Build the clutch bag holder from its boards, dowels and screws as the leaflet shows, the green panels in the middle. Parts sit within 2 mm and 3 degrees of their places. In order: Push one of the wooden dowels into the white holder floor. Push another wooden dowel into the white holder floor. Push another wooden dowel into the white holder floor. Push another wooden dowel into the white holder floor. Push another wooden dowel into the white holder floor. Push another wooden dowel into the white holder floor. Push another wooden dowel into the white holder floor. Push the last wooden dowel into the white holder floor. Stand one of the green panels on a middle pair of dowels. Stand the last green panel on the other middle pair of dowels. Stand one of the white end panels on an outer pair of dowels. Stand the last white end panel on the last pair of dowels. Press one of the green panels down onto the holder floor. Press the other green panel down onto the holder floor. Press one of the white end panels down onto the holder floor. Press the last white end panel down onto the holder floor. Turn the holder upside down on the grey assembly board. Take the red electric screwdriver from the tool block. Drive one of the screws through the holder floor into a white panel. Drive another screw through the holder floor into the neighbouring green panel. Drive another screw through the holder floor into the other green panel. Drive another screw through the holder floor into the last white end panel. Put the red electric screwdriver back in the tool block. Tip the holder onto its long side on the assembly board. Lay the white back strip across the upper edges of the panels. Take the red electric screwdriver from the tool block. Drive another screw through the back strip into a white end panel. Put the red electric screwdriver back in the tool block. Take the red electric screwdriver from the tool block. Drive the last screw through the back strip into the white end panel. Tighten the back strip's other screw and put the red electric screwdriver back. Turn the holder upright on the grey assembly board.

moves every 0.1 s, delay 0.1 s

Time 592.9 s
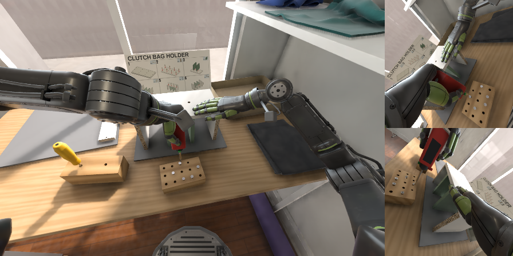C547 R529598346477597508406476523030t555604574i526643597m504655600r482645597l460623585e606590288 L490579317503600502459503409029t537474622i517427625m503434623r488436621l473432609e402532297 E500547

L498496501
L499489501r500501500
Ri500489511 L500480502
L500474501
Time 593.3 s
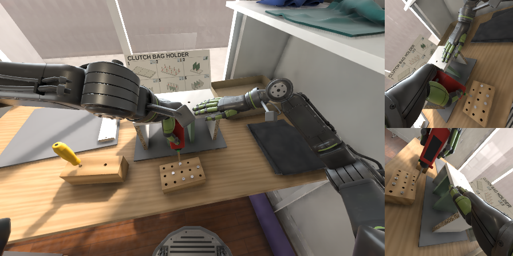C548 R529598346477597508406476523030t555604574i527643597m505655600r482645597l460623585e606590288 L490576316501600501459502409029t536474622i517427625m503434624r488437621l473432609e402530297 E500547

L500474501
L500477502r500499500e501487495
L500484502e501490496
hold
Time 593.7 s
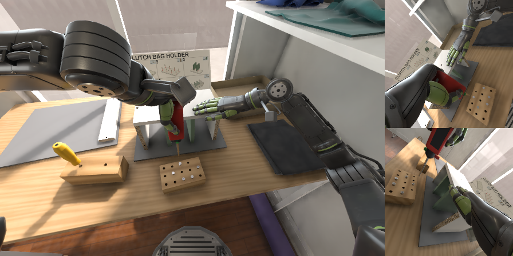C548 R529598346477597508406476523030t555604574i527643597m505654601r482645597l460623585e606590288 L490566316501600501459502409029t536474622i517427625m503434624r488437621l473432609e403526295 E500547

Ri500489510 L500498501
hold
Lr500501500
L499505502
L499515502499500499500
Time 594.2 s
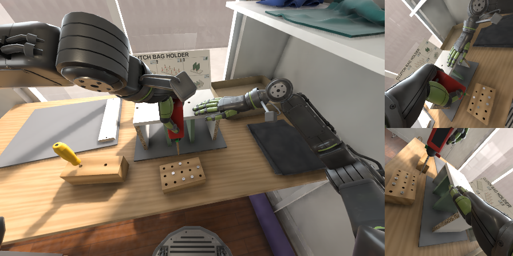C548 R529598346477597508406476523030t555604574i527643597m505655600r482645597l460623585e606590288 L490565316501600501459502409029t536474622i517427625m503434624r488436621l473432609e403524294 E500547

Ri499489511 L498521503
Rr500497504 L498522503498500499500r500499500
L499515502
L500506501500500499500
